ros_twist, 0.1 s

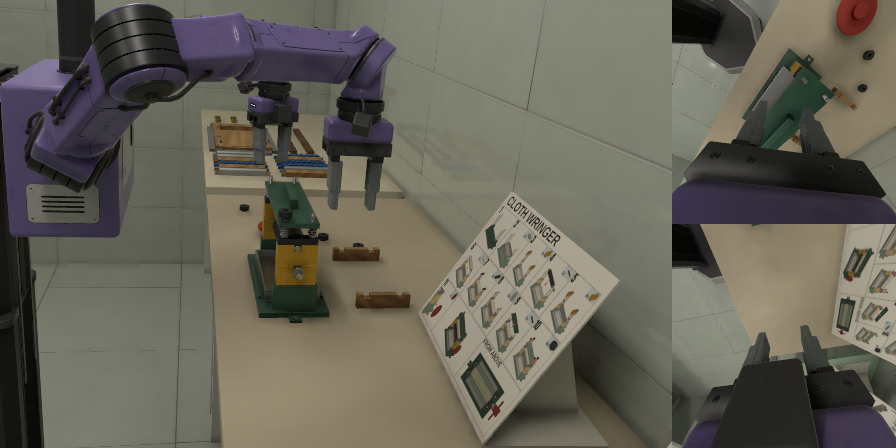R 478 -299 302, 0 0 -100, 100 -1 0, 46. L 406 141 259, 1 -1 -100, 90 45 0, 47. Base. Camera 236 -1285 605, 21 92 -32, 98 -19 8

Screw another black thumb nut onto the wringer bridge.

right_twist: {linear: {x: 0.000, y: 0.000, z: 0.000}, angular: {x: 0.00, y: 0.00, z: 0.00}}
right_gripper: {position: 0.046}
left_twist: {linear: {x: -0.010, y: 0.213, z: -0.108}, angular: {x: 0.00, y: 0.00, z: 0.00}}
left_gripper: {position: 0.047}
cmd_vel: {linear: {x: 0.000, y: 0.000}, angular: {z: 0.00}}
